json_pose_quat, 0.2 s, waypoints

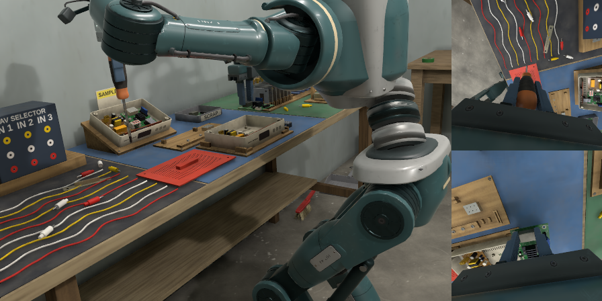R 452 -175 77, -1 0 -100, -5 -100 0, 31. L 397 371 254, -2 -1 -100, 87 -49 -1, 29. Base. Camera -381 975 376, 60 -74 -31, -79 -61 -8
{"right": {"position": [0.452, -0.175, 0.077], "rotation": [0.002, -1.000, 0.024, 0.004], "gripper": 0.031}, "left": {"position": [0.397, 0.371, 0.254], "rotation": [0.002, -0.864, -0.504, 0.009], "gripper": 0.029}, "base": [0.000, 0.000, 0.000]}

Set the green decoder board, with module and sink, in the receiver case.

{"right": {"position": [0.433, -0.133, 0.081], "rotation": [-0.002, -1.000, 0.015, 0.003], "gripper": 0.025}, "left": {"gripper": 0.000}}
